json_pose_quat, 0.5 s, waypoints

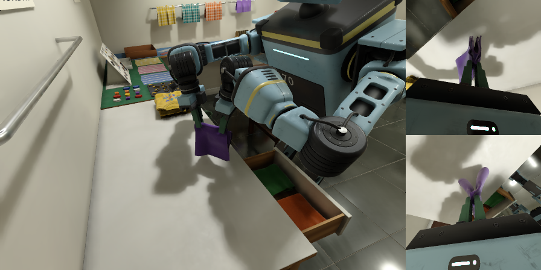R 493 -27 965, -13 16 -98, -74 -67 0, 7. L 434 42 963, 12 -14 -98, 75 67 0, 8. Base. Camera 711 575 1349, -29 -77 -56, -92 39 -5
{"right": {"position": [0.493, -0.027, 0.965], "rotation": [0.044, -0.908, 0.405, 0.094], "gripper": 0.007}, "left": {"position": [0.434, 0.042, 0.963], "rotation": [0.085, 0.407, 0.909, -0.038], "gripper": 0.008}, "base": [0.000, 0.000, 0.000]}

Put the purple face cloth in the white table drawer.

{"right": {"rotation": [0.044, -0.908, 0.407, 0.093], "gripper": 0.004}, "left": {"position": [0.434, 0.042, 0.964], "rotation": [0.084, 0.408, 0.908, -0.037], "gripper": 0.005}, "base": [-0.015, 0.086, -0.022]}
